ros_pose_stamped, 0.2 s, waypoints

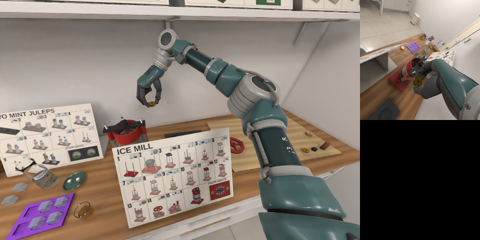R 588 -20 329, 1 0 -100, -28 96 0, 22, tips 15 28 124, 24 65 125, 6 65 125, -10 43 56, -22 41 51. Base. Head -14 37. Camera 139 -24 570, 77 -20 -61, -25 -97 0
pose: {position: {x: 0.5884, y: -0.0198, z: 0.3285}, orientation: {x: -0.141, y: 0.990, z: 0.001, w: 0.005}}
gripper: {position: 0.0219}
thumb: {thumb_x: 0.0148, thumb_y: 0.0283, thumb_z: 0.1243}
index: {index_x: 0.0235, index_y: 0.0652, index_z: 0.1250}
middle: {middle_x: 0.0061, middle_y: 0.0652, middle_z: 0.1252}
ring: {ring_x: -0.0098, ring_y: 0.0427, ring_z: 0.0556}
little: {little_x: -0.0219, little_y: 0.0414, little_z: 0.0506}
base: {forward: 0.0000, left: 0.0000, turn_left: 0.000}
head: {pan: -0.250, tilt: 0.650}

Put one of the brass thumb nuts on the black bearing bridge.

pose: {position: {x: 0.5834, y: -0.0015, z: 0.3321}, orientation: {x: -0.227, y: 0.974, z: 0.002, w: 0.005}}
gripper: {position: 0.0077}
thumb: {thumb_x: 0.0157, thumb_y: 0.0420, thumb_z: 0.1204}
index: {index_x: 0.0226, index_y: 0.0594, index_z: 0.1235}
middle: {middle_x: 0.0060, middle_y: 0.0582, middle_z: 0.1224}
ring: {ring_x: -0.0100, ring_y: 0.0425, ring_z: 0.0562}
little: {little_x: -0.0209, little_y: 0.0400, little_z: 0.0521}
